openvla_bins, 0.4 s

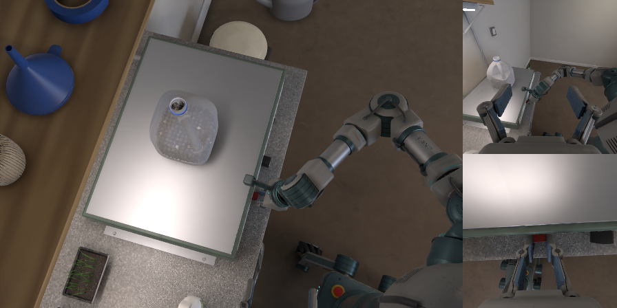R 78 121 1379, -38 15 91, 29 -92 27, 20. L 89 231 880, 16 -85 50, 99 13 -10, 96. Base. Camera 2258, -1 -29 -96

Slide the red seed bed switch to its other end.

128 125 120 128 128 128 32 128 128 128 128 128 128 255 128 128 128
